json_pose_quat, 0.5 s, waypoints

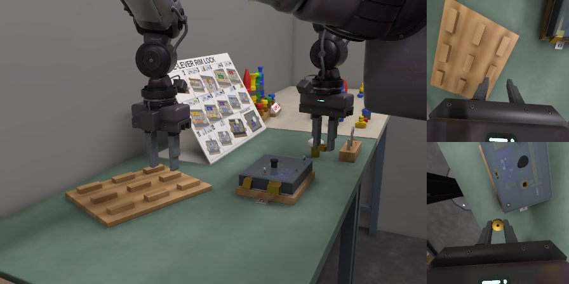R 313 -58 936, 0 0 -100, 99 13 0, 24. L 446 297 943, 0 -1 -100, -93 -37 0, 39. Base. Camera -214 708 1208, 74 -61 -28, -64 -77 -2
{"right": {"position": [0.313, -0.058, 0.936], "rotation": [0.001, -0.658, -0.753, -0.001], "gripper": 0.024}, "left": {"position": [0.446, 0.297, 0.943], "rotation": [0.003, 0.828, -0.561, 0.001], "gripper": 0.039}, "base": [0.000, 0.000, 0.000]}

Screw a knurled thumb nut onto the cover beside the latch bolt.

{"right": {"position": [0.336, 0.056, 0.959], "rotation": [0.003, -0.416, -0.909, 0.000], "gripper": 0.000}}
